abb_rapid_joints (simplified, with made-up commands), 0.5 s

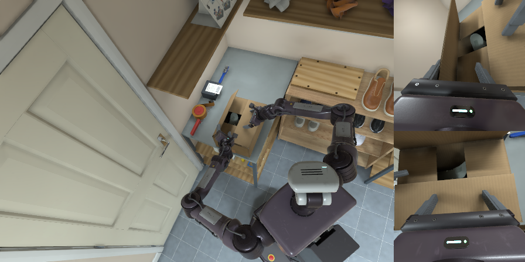R joints 56 55 -74 88 -37 -14 -102, 623 -226 1015, 54 30 -78, 48 -88 0, 110. L joints 69 24 -104 84 3 -31 -147, 649 -56 1054, 77 -46 -45, -62 -33 -71, 80. Torso joints 903. Base. Camera 46 197 2394, 47 -8 -88, -56 -79 -23
T_ROB_R: MoveAbsJ [56.2,55.0,-74.0,88.4,-36.8,-14.3,-101.7], v10, fine, tool0;
T_ROB_R: g_MoveTo 109.6;
T_ROB_L: MoveAbsJ [69.1,24.2,-104.2,83.5,3.3,-31.2,-146.5], v10, fine, tool0;
T_ROB_L: g_MoveTo 80.2;
Set_torso [903.3];
Set_base [0.0,0.0,0.0];

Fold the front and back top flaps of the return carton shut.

T_ROB_R: MoveAbsJ [56.0,54.7,-74.2,88.0,-36.7,-14.4,-101.8], v10, fine, tool0;
T_ROB_R: g_MoveTo 109.7;
T_ROB_L: MoveAbsJ [69.3,26.2,-93.4,81.7,-17.2,-19.2,-128.8], v100, fine, tool0;
